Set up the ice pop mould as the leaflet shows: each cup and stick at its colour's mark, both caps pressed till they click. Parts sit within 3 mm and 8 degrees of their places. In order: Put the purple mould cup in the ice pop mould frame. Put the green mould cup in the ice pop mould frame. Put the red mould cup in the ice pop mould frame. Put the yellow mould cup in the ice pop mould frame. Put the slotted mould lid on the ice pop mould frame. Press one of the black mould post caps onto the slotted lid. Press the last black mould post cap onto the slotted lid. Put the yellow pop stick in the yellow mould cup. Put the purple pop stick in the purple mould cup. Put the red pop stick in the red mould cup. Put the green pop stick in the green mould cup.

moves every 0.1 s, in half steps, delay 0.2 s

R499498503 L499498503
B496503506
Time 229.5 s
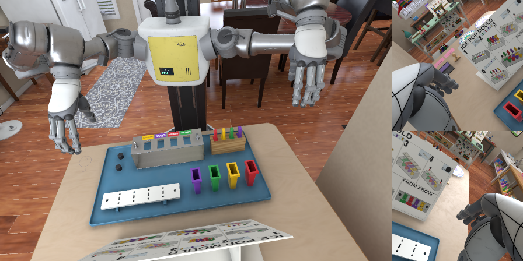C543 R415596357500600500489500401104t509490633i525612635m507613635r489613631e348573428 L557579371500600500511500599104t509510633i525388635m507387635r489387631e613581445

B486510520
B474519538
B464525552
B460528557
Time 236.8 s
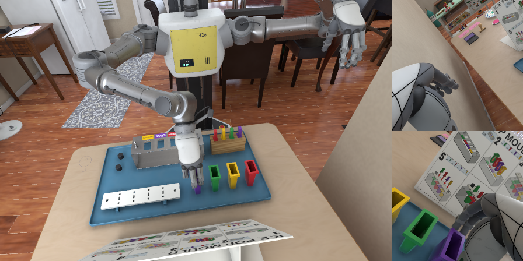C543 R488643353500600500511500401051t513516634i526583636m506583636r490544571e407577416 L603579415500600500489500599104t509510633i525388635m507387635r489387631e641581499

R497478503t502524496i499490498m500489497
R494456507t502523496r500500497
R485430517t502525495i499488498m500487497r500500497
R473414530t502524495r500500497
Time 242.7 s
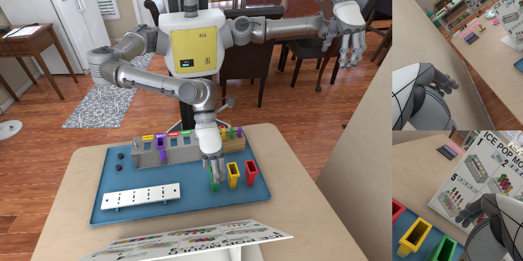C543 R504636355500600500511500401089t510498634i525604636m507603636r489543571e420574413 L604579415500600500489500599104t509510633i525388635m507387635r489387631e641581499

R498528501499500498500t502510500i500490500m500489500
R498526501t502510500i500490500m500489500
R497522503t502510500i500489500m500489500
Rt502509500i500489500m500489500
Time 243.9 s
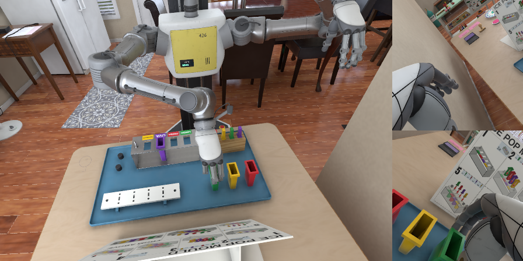C543 R503640355500600500511500401049t513516634i525581636m507581635r489543568e420576413 L603579415500600500489500599104t509510633i525388635m507387635r489387631e641581499

R470418544t502525495r500500497
R461428560t502525495r500501497
R453444572t502525495r500501497
R449456578t502525495r500501497
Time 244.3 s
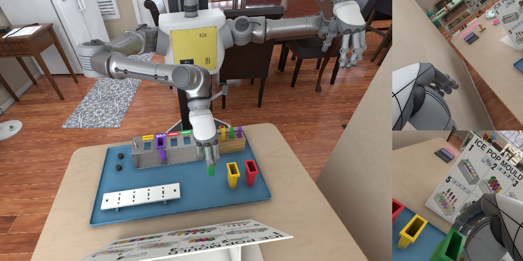C543 R498624363501600499511499401049t513516634i526581636m507581636r489544564e412566416 L603579415500600500489500599104t509510633i525388635m507387635r489387631e641581499

R447464580t502525495
R446468583t502525495r500501498
R446476583t502525495
R450484577t502525495r500502499
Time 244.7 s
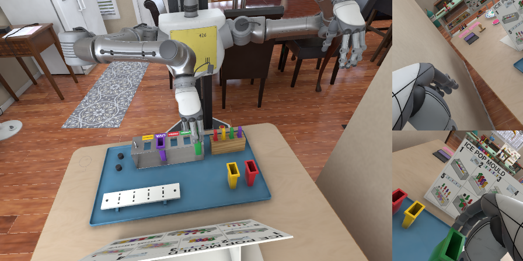C543 R488616380501600499511499401049t513516634i526581636m507581636r489545561e398560422 L603579415500600500489500599104t509510633i525388635m507387635r489387631e641581499

R462500557t502525495
R479514534t502525495
R491516516t502525495
Rt502525495
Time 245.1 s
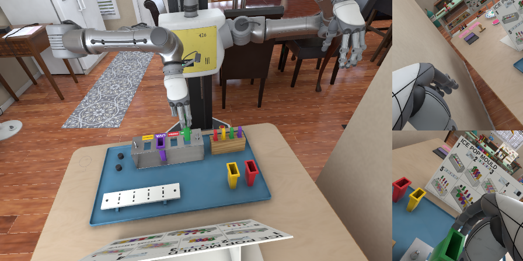C543 R481616392501600499511499401049t513516634i526581636m507581636r489547560e390558427 L603579415500600500489500599104t509510633i525388635m507387635r489387631e641581499

Rt502525495
Rt502525495
R496500501t502525495
R496508501t502525495
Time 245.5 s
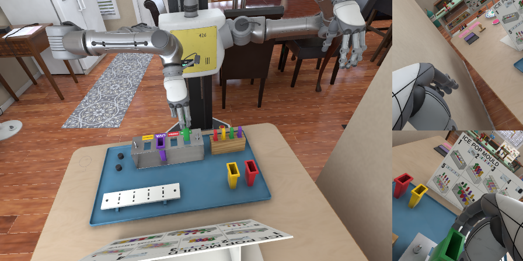C543 R480617392500600500511500401049t513516634i526581636m507581636r489547560e390558427 L603579415500600500489500599104t509510633i525388635m507387635r489387631e641581499

R496520501499500498500t502525495
R496532501t502525495
R496544501t502525495
R499564503t502525495
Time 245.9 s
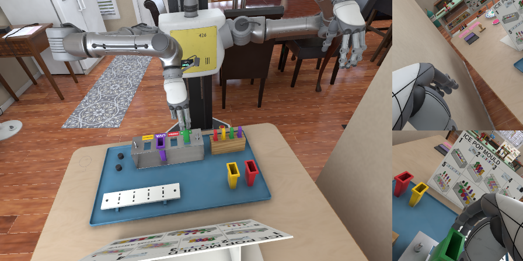C543 R480621392501600500511500401049t513516634i526581636m507581636r489547560e390560426 L603579415500600500489500599104t509510633i525388635m507387635r489387631e641581499

R499580503t502525495e507538484
R499574503t502525495
R498554501499500498500t502525495
R497528503t502525495
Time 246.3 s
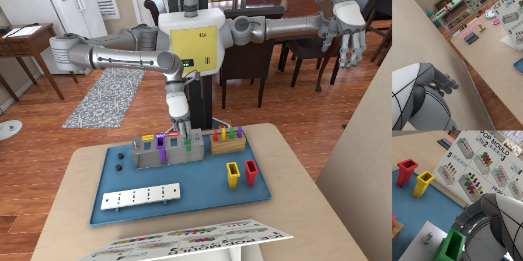C543 R480636392501600500511500401049t513516634i526581636m507581636r489547560e391567423 L603579415500600500489500599104t509510633i525388635m507387635r489387631e641581499

Rt502525495
Rt502525495
Rt502525495
Rt501519497i499490498m500490498
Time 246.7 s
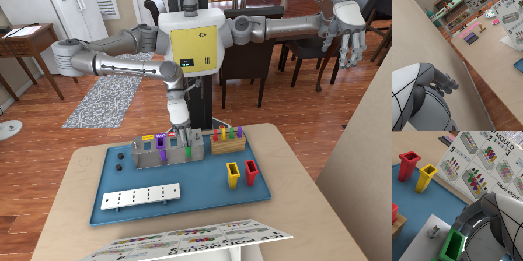C543 R480640392502600500511499401048t513516634i526581636m507581635r489547560e391570423 L603579415500600500489500599104t509510633i525388635m507387635r489387631e641581499

Rt500506499i500497499m500497499
R498498501t500499500i500501500m500501500
R498496501
R499492503i500501500m500501500
R499476503t500499500i500501500
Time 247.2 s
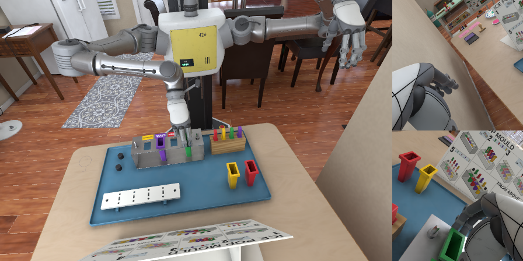C543 R480640392502600500511500401052t513514634i526582636m507583636r489547560e391569423 L603579415500600500489500599104t509510633i525388635m507387635r489387631e641581499

R504460499t500498500i500503500m500503500
R524444484t499494500i500508500m500508500r500499503
R547440471t499492500i500510500m500510500r500499505
R570458458t499491500i500511500m500511500r500499506
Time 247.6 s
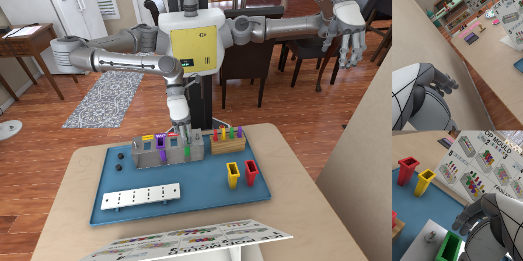C543 R482632391502600500511499401058t512512634i526586636m507586636r489547561e392566423 L603579415500600500489500599104t509510633i525388635m507387635r489387631e641581499

R582484451t499491500i500510500m500510500r500499506
R588500449500500500500t498490500i500510500m500510500r500499505
R587506447498500501500t499494500m500507500r500498504
R587506447498498501500
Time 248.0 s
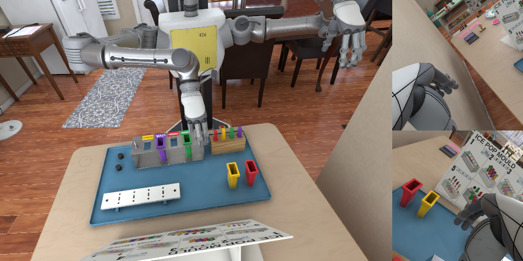C543 R498627381501600501511501401084t510500634i526600636m507600636r489545569e409565417 L604579415500600500489500599104t509510633i525388635m507387635r489387631e641581499

R588506449t500501500
R589506448
R589508446
R585512448
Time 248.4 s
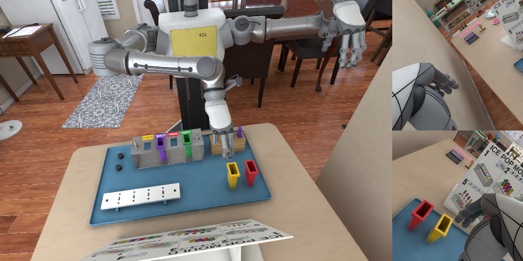C543 R517629369500600502512502401090t510498634i526603636m507604636r489543571e429568414 L603579415500600500489500599104t509510633i525388635m507387635r489387631e641581499

R576518453
R554524466
R530528482496500500500
R508520493
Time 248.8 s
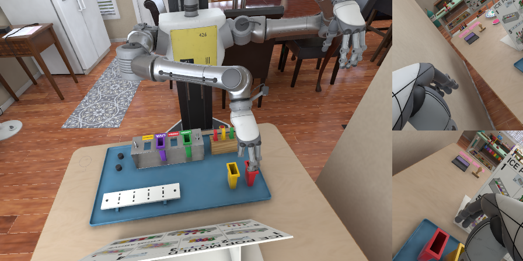C543 R533632359500600502512502401089t510498634i526603636m507604636r489543571e447573414 L604579415500600500489500599104t509510633i525388635m507387635r489387631e641581499

R500508500
hold
hold
R498508501m500499500
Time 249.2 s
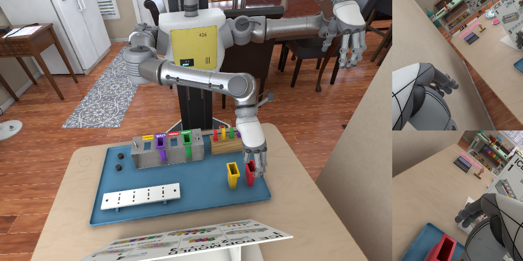C543 R534635358500600500512500401089t510498634i526603636m507604636r489543571e449575414 L603579415500600500489500599104t509510633i525388635m507387635r489387631e641581499

R497518499t501503500i500497500m500495500
R498524501t501507500i500493500m500492500
R498526501499502498500t502509500i500490500m500490500
R497526503t502509500i500490500m500490500
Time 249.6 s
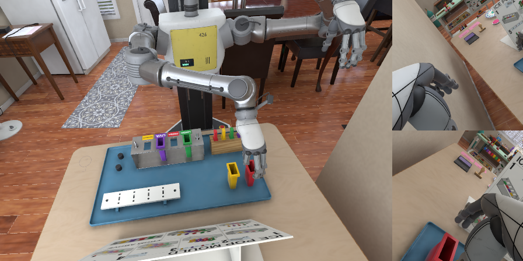C543 R534639358500600500512500401082t511502634i526600636m507599636r489543571e449577414 L603579415500600500489500599104t509510633i525388635m507387635r489387631e641581499

R497522503t502510500i500490500m500489500
R497512503t502510500i500490500m500489500
Rt502509500i500490500
R498498501t501509500i500495500m500495500
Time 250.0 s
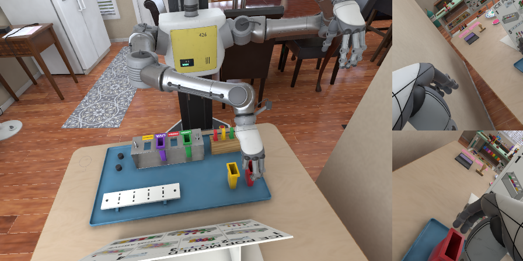C543 R534644358500600500511500401056t513514634i526587636m507585636r489543571e449579414 L603579415500600500489500599104t509510633i525388635m507387635r489387631e641581499

Rt500499500m500498500
R499494503t500507499i499495499m500495498r500500499
R499478503t501516497i499491498m500490497r500500497
R496456501t502524496i499489498m500488497
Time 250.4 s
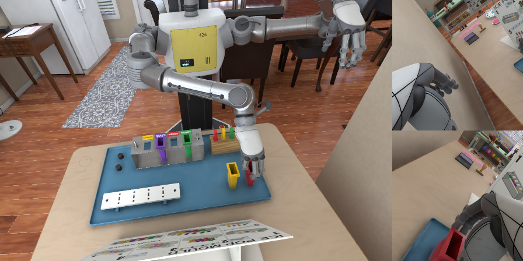C543 R534643358500600500511500401051t513515634i526582636m507583636r489543571e449579414 L603579415500600500489500599104t509510633i525388635m507387635r489387631e641581499

R496426501t502524496r500500497
R491404505t502525495i499488498m499487497r500500497
R477398513t502525495r500500497
R457408521t502524495r500500497
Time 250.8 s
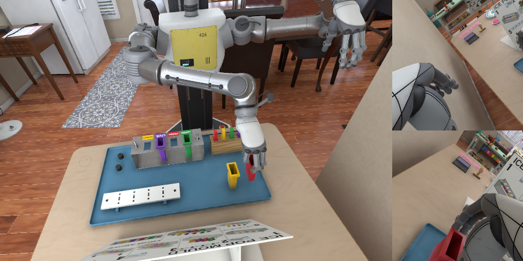C543 R534630358500600499511499401049t513517634i526581635m507581635r489543567e448572414 L603579415500600500489500599104t509510633i525388635m507387635r489387631e641581499

R434428530t502524496r500501497
R416450539t502524496r500501497
R406472545503500501500t502524495
R402486546t502525495r500501498
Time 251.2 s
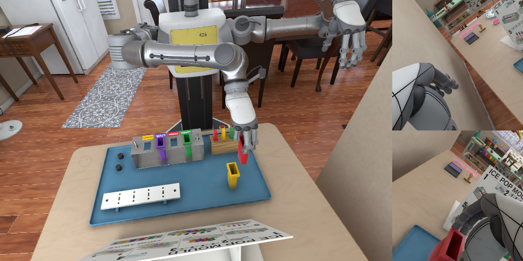C543 R522615364501600499511499401049t513517634i526581635m507581635r489544563e434562415 L603579415500600500489500599104t509510633i525388635m507387635r489387631e641581499

R400494547t502525495
R400498547t502524495r500501499
R398498548t502524495r499502499
R401498549t502524495
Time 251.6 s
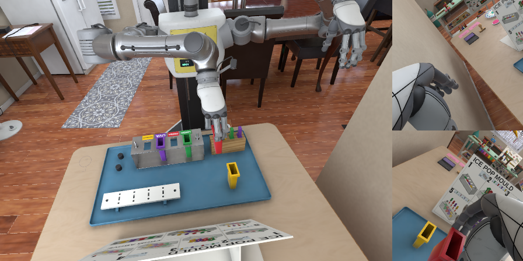C543 R502613374501600499511499401049t513517634i526581635m507581635r489545561e413558418 L603579415500600500489500599104t509510633i525388635m507387635r489387631e641581499

R401496549t502525495
R400498547t502525495
R402504546t501524495
R410510543t501524496
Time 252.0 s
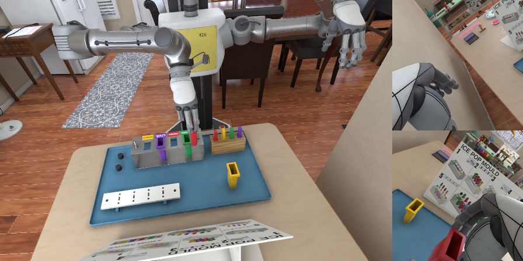C543 R482612384501600499511499401049t513517634i526581635m507581636r488547560e393557426 L603579415500600500489500599104t509510633i525388635m507387635r489387631e641581499

R433520532t501524495
R460526520t501525495
R484520508t501525495
Rt501524495
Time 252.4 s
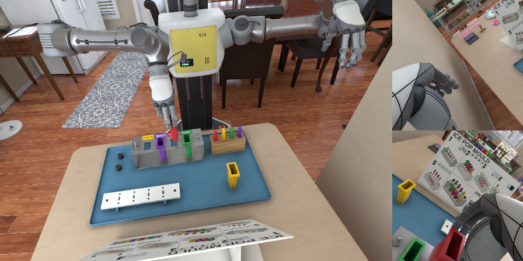C543 R468616391501600499511499401049t513517634i526581635m507581635r488547560e379559433 L603578415500600500489500599104t509510633i525388635m507387635r489387631e641581499

Rt501524495
Rt501524495
R496500501t501525495
R498510501501500502500t501525495
R498522501t501524495
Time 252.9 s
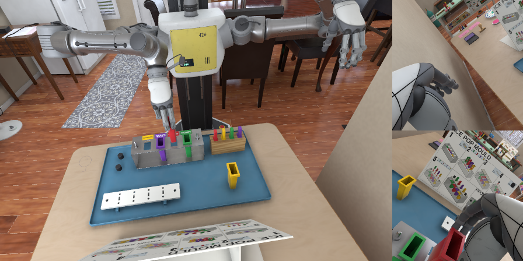C543 R468617391500600500511500401049t513517634i526581635m507581635r488547560e379559433 L603579415500600500489500599104t509510633i525388635m507387635r489387631e641581499

R499532503t501524495
R499542503t501524495
R499564503t501525495
R499580503t501525495
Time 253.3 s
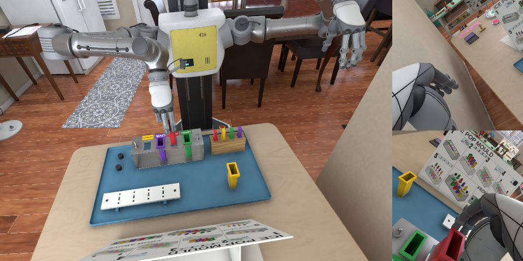C543 R468622391499600501511501401049t513517634i526581635m507581635r488547560e380562432 L603579415500600500489500599104t509510633i525388635m507387635r489387631e641581499

R499574503t501524495
R496554501t501524495
R497528503t501524495
R499510503t501524495
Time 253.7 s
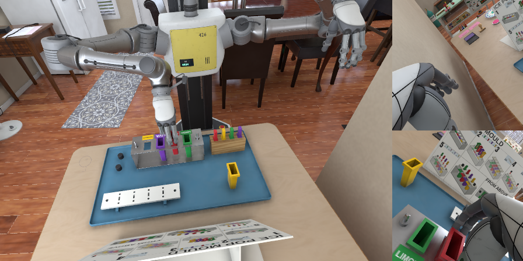C543 R468637391499600501511501401049t513517634i526581635m507581635r488547560e380570429 L603579415500600500489500599104t509510633i525388635m507387635r489387631e641581499

Rt501524495
R499500503t501524495
Rt501519497i499491499m500491498
R499498503t500506500i500497500m500497500
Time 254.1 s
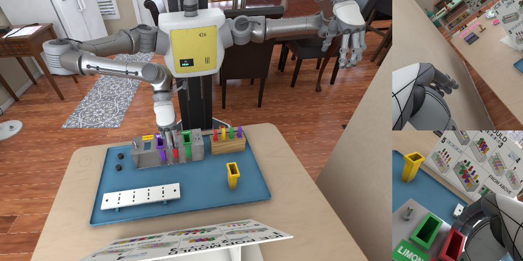C543 R468640391499600500511500401049t513517634i526581635m507581635r488547560e380571429 L603579415500600500489500599104t509510633i525388635m507387635r489387631e641581499

Rt500499500i500501500m500501500
R498496501
R498492501t500499500i500501500m500501500
R500472500
R507452497t500498500i500503500m500503500
R531442481t499495500i500507500m500507500r500498503
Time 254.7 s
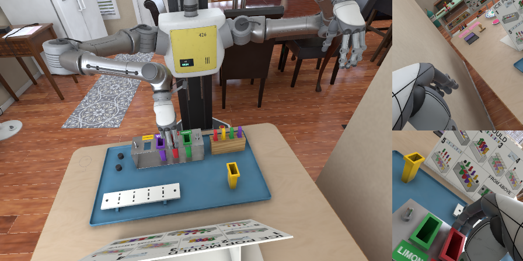C543 R468639391499600501511501401053t513514634i526583636m507583636r488547560e380569429 L603579415500600500489500599104t509510633i525388635m507387635r489387631e641581499

R560444462t499493500i500510500m500510500r501497507
R582466447t499491500i500511500m500511500r501497507
R593490441t499491500i500510500m500511500r500499506
R597506439497500499500t498490500i500510500m500510500r500500504
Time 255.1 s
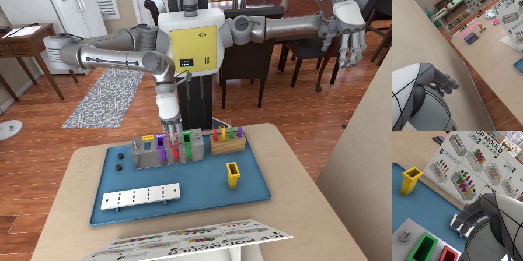C543 R477627385499600501511501401067t512508634i526592636m507592636r489544565e391566424 L603579415500600500489500599104t509510633i525388635m507387635r489387631e641581499

R597506439t499494500r500500503
R595506440m500504499r500500502
R594508438
R594514438
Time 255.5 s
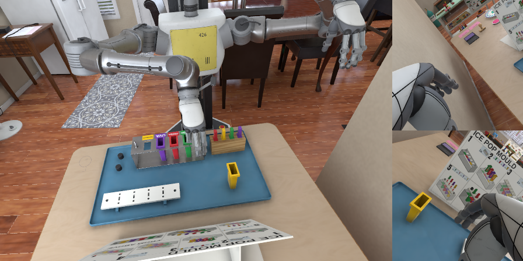C543 R497628371499600501511501401089t510498634i526603636m507603636r489544570e412569416 L603579415500600500489500599104t509510633i525388635m507387635r489387631e641581499

R587518443
R564526460
R536530477
R512522491
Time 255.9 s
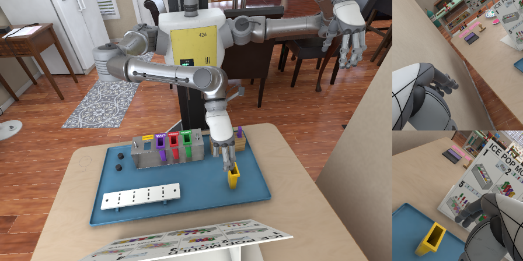C543 R516631359499600501511502401090t510498634i526603636m507604635r489544571e432573413 L604579415500600500489500599104t509510633i525388635m507387635r489387631e641581499

hold
R498500501
hold
R498500501m500498501
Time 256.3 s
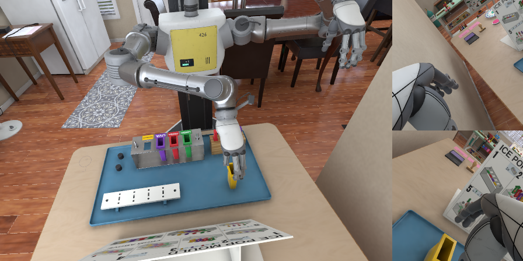C543 R519635357499600500511500401090t510498634i526603636m507604635r489544571e434575413 L603579415500600500489500599104t509510633i525388635m507387635r489387631e641581499

R496508501t501504500i499496500m500494501
R496516501t501507500i499493500m500491500
R498524501499498498500t502509500i500490500m500490500
R498528501t502510500i500490500m500490500
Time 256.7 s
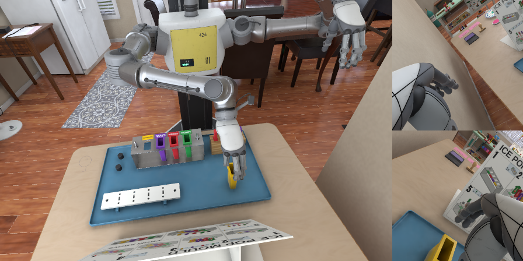C543 R519637356500600500511500401084t510500634i526601636m507600636r489544571e434576412 L603579415500600500489500599104t509510633i525388635m507387635r489387631e641581499

R498526501t502510500i500490500m500489500
R499520503t502510500i500490500m500489500
R499512503t502509500i500489500m500494500
Rt501509500i500495500m500495500
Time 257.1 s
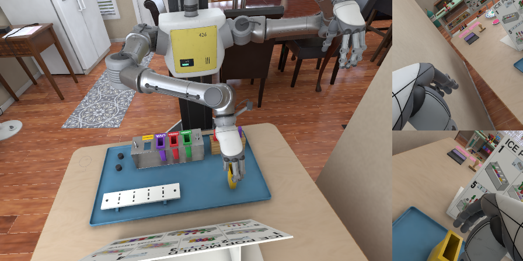C543 R519642356500600500512500401059t512513634i525588636m507587636r489544571e434579412 L603579415500600500489500599104t509510633i525388635m507387635r489387631e641581499

Rt500499500i500499500m500498500
Rt500507499i500495499m500494498r500500499
R496496501t501516497i499490498m500490497r500500497
R493476503t502524496i499488498m499489497
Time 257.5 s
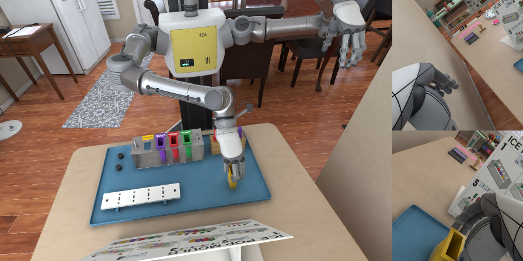C543 R519643356500600500512500401052t513515634i526583636m507583636r489544571e434580412 L603579415500600500489500599104t509510633i525388635m507387635r489387631e641581499

R485452506t502523496i499490498r500500497
R462432517t502525495i499488498m499487497r500500497
R434426528t502524495r500500497
R411436536t502524496r500501497
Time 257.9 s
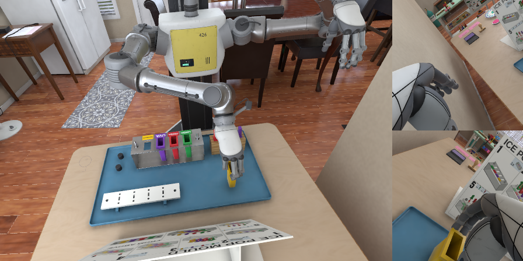C543 R517637357500600500512500401049t513517634i526582635m506582635r489544567e430575413 L604579415500600500489500599104t509510633i525388635m507387635r489387631e641581499

R398450541t502524496r500501497
R394460543t502524496r500501497
R392464544t502525495m500488497r500501497
R392464544503502501500t502525495
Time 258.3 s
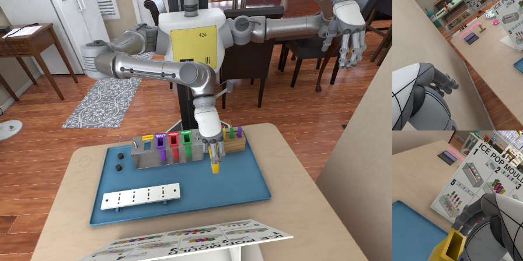C543 R499625365501600499512499401049t513516634i526581635m506581635r489545563e409567417 L603579415500600500489500599104t509510633i525388635m507387635r489387631e641581499

R391464544t502525495r500501498
R391464544t502524495r500501499
R392464544t502524495
R392464544t502524496
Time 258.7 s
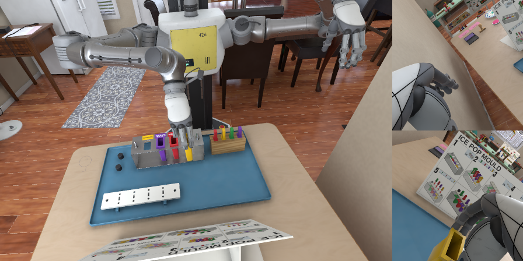C543 R477618374501600499511499401049t513517634i526581635m507581635r489546560e387562427 L603579415500600500489500599104t509510633i525388635m507387635r489387631e641581499

R392468544t502524496
R392482544t502524496
R400500541t502524495
R430522529t502525495
